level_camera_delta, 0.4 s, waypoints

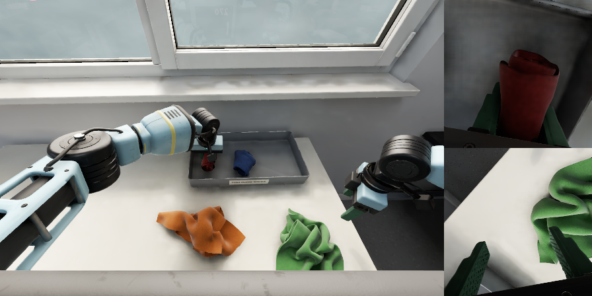R 356 478 217, 0 100 0, -49 0 -87, 70. L -54 560 444, -1 100 9, -100 -1 -1, 31. Base. Head 0 48. Camera 1380, 0 74 67, 100 0 0

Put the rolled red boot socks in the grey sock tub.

R500500499500500500500 L520520500499500500499 B500500500 E500500
